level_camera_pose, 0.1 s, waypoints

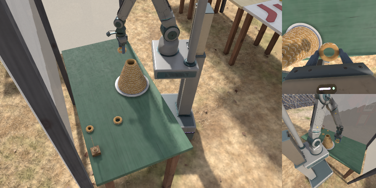R -146 999 1333, -1 100 0, -37 0 93, 67. Base. Camera 1207, 0 75 66, 100 0 0
R464750583499600500463500593067 B500500500

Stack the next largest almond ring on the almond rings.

R471735563499600499464500593066
